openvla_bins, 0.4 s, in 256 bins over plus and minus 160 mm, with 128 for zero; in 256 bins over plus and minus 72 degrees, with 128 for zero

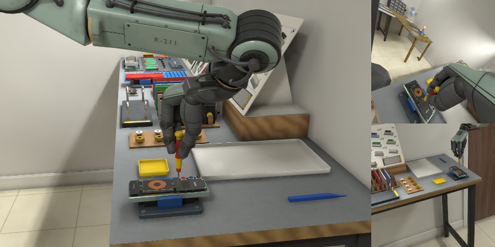R -10 43 710, -10 89 44, -57 -41 71, 1, tips 21 45 148, 31 66 150, 8 63 149, -14 51 70. Base. Camera 425, 0 -94 -35

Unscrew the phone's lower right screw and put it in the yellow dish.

128 122 125 129 144 133 0 128 127 129 128 129 129 128 128 128 128 128 128 128 128 128
